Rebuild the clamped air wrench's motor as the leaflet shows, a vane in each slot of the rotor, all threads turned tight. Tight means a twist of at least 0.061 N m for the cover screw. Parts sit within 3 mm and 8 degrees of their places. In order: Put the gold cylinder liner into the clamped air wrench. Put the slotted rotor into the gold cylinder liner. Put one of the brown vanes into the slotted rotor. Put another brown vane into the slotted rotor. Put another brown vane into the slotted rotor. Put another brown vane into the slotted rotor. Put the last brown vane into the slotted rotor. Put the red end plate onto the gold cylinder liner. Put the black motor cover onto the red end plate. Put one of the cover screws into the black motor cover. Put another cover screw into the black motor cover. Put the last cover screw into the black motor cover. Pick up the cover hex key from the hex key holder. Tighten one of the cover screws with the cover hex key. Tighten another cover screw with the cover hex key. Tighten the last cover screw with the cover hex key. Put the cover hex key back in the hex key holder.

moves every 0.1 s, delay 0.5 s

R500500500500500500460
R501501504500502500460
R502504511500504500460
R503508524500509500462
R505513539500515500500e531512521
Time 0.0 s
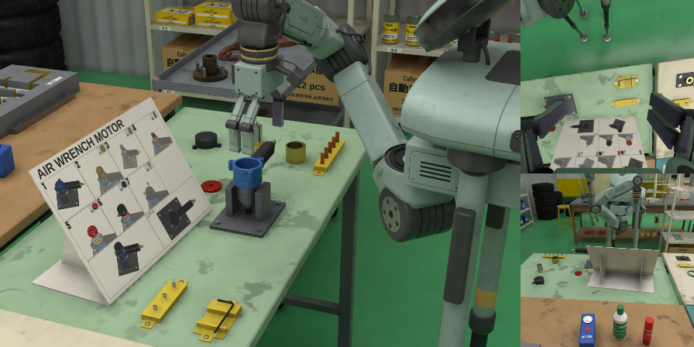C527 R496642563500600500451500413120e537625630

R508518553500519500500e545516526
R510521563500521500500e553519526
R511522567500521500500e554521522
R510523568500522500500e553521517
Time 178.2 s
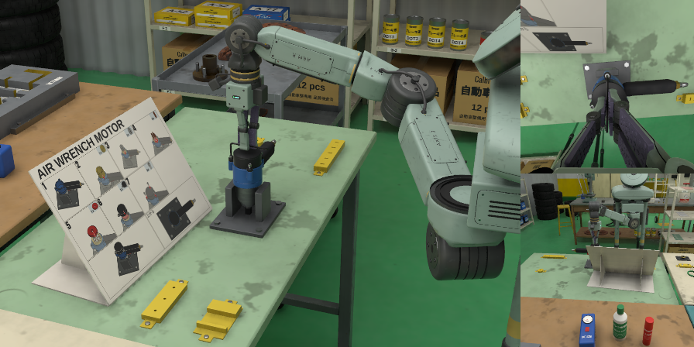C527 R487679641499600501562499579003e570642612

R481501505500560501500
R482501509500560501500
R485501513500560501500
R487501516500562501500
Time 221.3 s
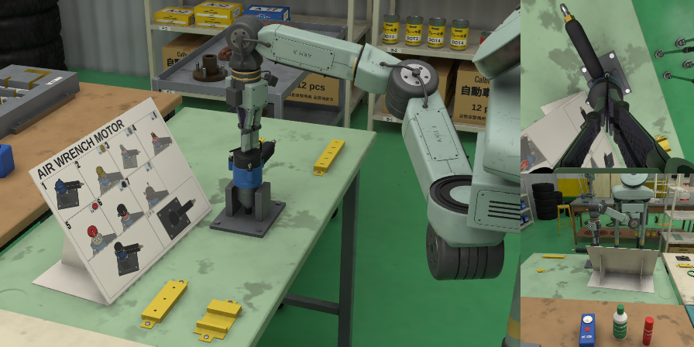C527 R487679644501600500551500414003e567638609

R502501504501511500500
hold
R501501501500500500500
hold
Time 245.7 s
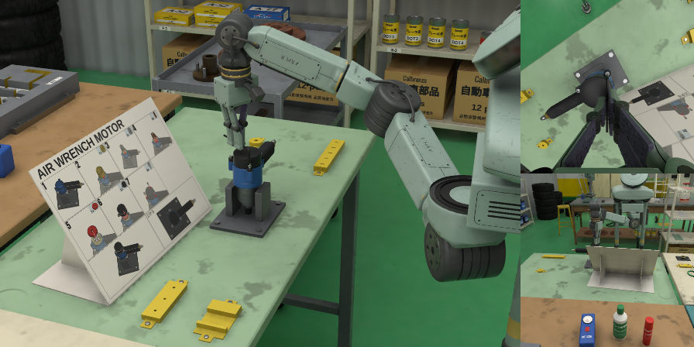C527 R483678642500600500422500438003e562650613

R505501501500513500500
R505502502499513500500
R503501502499510500500
R502502501500508500500
R502501500501507500500
R502502501500507500500
R502502501499507500500
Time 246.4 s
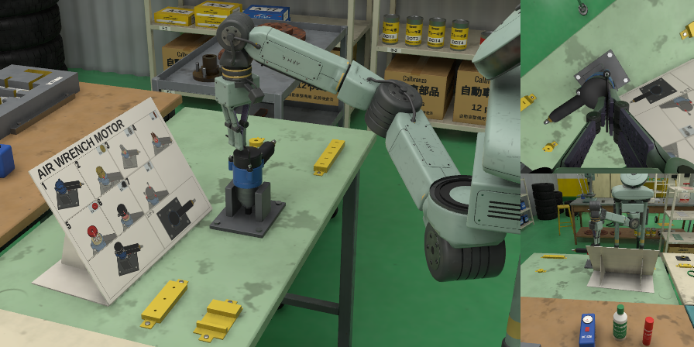C527 R485678642500600500415500447003e564650614

R502502501499505500500
R501501500500503500500
hold
hold
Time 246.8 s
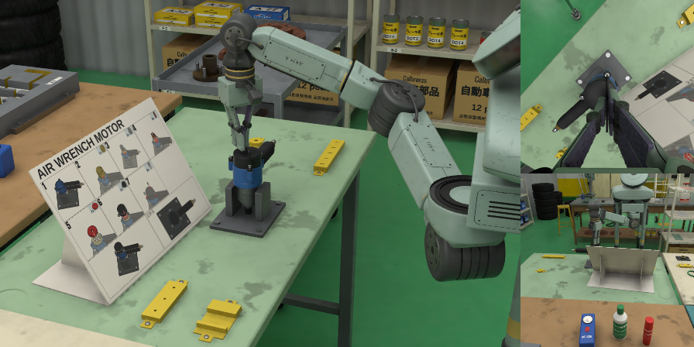C527 R486678642500600500409500458003e565650614

R503500501500510500500
R507500502500522500500
R512500502500536500500
R515500500500545500500
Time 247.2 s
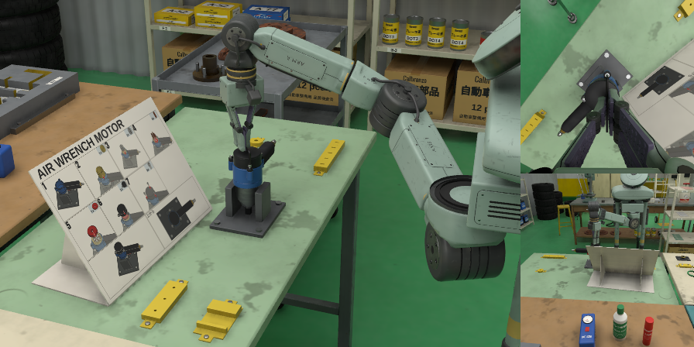C527 R486679643500600499407500463003e565650614

R518500497500553499500
R518500493500558499500
R517500490499558499500
R515500487499559499500
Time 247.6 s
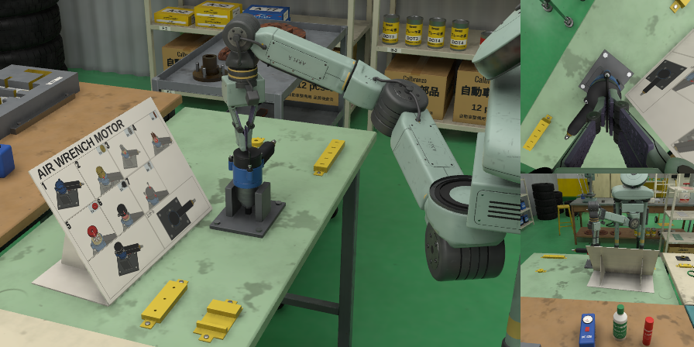C527 R488679643500600499402499482003e568650614

R511500483499560499500
R508500481499560499500
R503500480499560499500e511493496
R499500480499559500500e505496498
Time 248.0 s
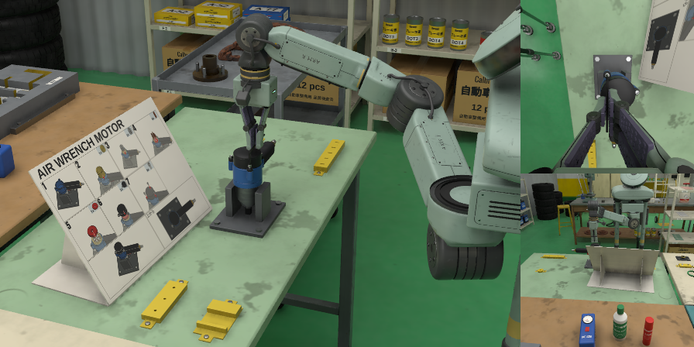C527 R496679641499600500423499563003e578647614

R495500481499560500500e500500500
R491500482499560500500e496500500
R488500485499558500500e492496498
R485501487500560500500e488499500
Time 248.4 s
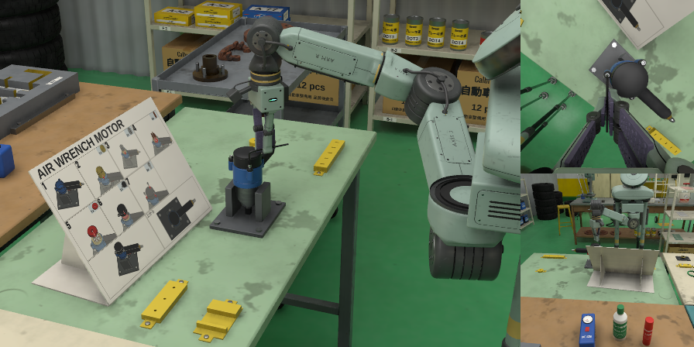C527 R499679634500600500496500600003e584642613

R483501490500560500500e486497498
R481501494500559500500e485492495
R480500499499560500500e483493495
R480500503499560500500e481499498
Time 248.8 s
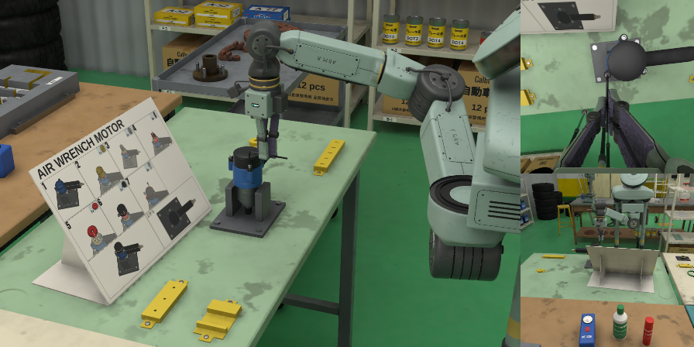C527 R496679626500600500571500570003e582641612

R481501507500560500500e482499497
R483501511501560500500e484498496
R486500514501560501500e485503499
R489500516501559501500e487503499
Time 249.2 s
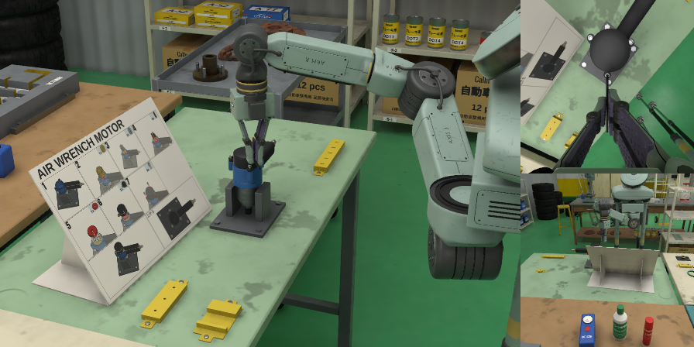C527 R490679624501600500600499504003e575639611

R493501516501551500500e490500498
R497500514501542500500
R499500510501531500500
R500500507501521500500
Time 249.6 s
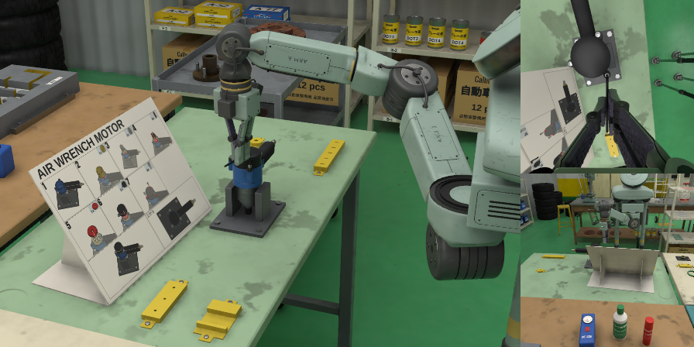C527 R483679627501600499569499428003e567639609

R500500504500511500500
R500500501500504500500
R500500500
hold
